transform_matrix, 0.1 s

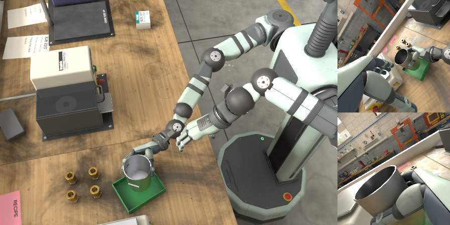R 700 208 126, 38 91 -14, 92 -39 0, 81, tips 12 -11 103, 18 83 106, 3 80 106, -11 81 103. L 517 222 294, 0 0 -100, -100 0 0, 81, tips 13 10 103, 18 -89 104, 3 -89 105, -11 -90 102. Camera 698 665 1115, -12 -55 -82, -98 21 0
right matrix: 0.060 0.922 0.382 0.700 0.132 -0.386 0.913 0.208 0.989 -0.004 -0.145 0.126; gripper: 0.081; thumb: 0.012 -0.011 0.103; index: 0.018 0.083 0.106; middle: 0.003 0.080 0.106; ring: -0.011 0.081 0.103
left matrix: 0.001 -1.000 -0.003 0.517 -1.000 -0.001 -0.001 0.222 0.001 0.003 -1.000 0.294; gripper: 0.081; thumb: 0.013 0.010 0.103; index: 0.018 -0.089 0.104; middle: 0.003 -0.089 0.105; ring: -0.011 -0.090 0.102

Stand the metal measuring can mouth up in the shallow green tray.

right matrix: 0.059 0.922 0.382 0.699 0.128 -0.386 0.913 0.209 0.990 -0.005 -0.141 0.121; gripper: 0.066; thumb: 0.011 0.010 0.106; index: 0.018 0.066 0.108; middle: 0.004 0.066 0.105; ring: -0.010 0.073 0.103
left matrix: 0.002 -1.000 -0.002 0.517 -1.000 -0.002 0.000 0.222 0.000 0.002 -1.000 0.294
